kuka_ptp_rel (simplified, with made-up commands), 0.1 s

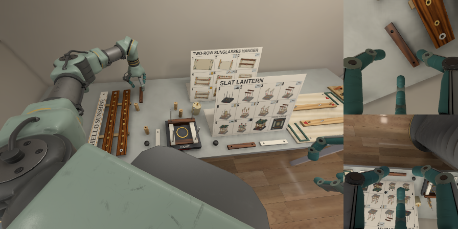R joints 106 63 -76 140 -109 127 122, 297 -266 1117, 0 0 -100, -7 100 0, 48, tips 0 -32 147, 28 16 147, -28 16 147. L joints 76 50 -83 58 -125 99 95, 569 469 887, -1 -1 -100, -46 89 0, 65, tips 0 41 146, 35 -20 147, -35 -20 147. Torso joints 401. Base. Head 24 54. Camera 93 31 1426, 53 24 -81, 41 -91 0

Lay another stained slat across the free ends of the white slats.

L: PTP_REL {A1 -0.63, A2 -0.40, A3 0.24, A4 -0.84, A5 0.13, A6 -0.68, A7 0.47}
L: GRIP(64.8)
